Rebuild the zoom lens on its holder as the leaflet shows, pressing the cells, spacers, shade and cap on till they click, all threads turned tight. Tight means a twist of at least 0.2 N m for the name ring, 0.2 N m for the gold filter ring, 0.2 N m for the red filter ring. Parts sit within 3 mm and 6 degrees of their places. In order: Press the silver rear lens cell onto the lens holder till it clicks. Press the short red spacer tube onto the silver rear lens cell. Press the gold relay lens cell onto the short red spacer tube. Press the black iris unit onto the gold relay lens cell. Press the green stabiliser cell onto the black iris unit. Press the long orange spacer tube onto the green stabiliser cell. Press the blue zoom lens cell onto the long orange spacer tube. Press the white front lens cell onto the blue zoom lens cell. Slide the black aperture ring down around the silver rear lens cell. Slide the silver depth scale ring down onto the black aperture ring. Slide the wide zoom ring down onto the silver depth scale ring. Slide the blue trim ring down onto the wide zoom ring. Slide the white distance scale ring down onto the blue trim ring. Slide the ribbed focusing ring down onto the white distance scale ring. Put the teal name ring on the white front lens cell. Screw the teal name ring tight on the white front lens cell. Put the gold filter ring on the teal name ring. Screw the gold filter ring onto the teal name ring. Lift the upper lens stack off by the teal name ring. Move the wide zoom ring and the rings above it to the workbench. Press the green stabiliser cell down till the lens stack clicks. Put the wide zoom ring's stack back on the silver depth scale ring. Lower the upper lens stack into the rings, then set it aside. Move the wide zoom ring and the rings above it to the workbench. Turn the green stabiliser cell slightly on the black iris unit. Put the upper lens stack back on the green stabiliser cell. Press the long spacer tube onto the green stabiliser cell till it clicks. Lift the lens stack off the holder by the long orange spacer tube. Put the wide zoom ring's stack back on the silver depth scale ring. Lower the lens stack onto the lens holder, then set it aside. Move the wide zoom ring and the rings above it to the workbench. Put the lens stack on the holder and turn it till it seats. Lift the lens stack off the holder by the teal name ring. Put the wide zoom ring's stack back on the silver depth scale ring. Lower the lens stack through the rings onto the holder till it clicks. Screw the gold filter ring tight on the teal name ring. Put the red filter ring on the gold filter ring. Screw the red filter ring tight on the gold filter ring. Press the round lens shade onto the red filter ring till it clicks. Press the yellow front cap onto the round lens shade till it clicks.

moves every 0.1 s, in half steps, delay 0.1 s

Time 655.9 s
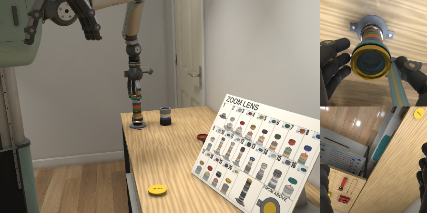C514 R446503438501600500577500564126t500425645i523574647m500574647r477574647e369423435 L464588662500600501530501405061t500539644i523460646m500460646r477460646e476464608

L496500501t500496501i500507500m500507500r500507500
Lt500492500i500510500m500510500r500510500
Li500507500m500501500r500507500
L498498499t500491499i500502500m500504500r500503500
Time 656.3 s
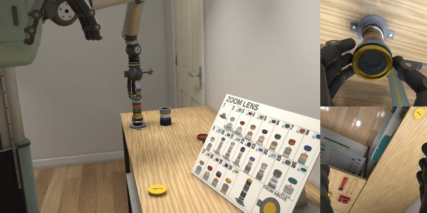C514 R446502438501600500577500564126t500425645i523574647m500574647r477574647e369423435 L464588663500600501531501405054t500535645i523468646m500464647r477467647e476464608

Lt500483496i500505499m500510499r500505499
Lt500478493i500508498m500516497r500508498
Li500509498m500517497
Lt500476492i500513497m500523495r500512497
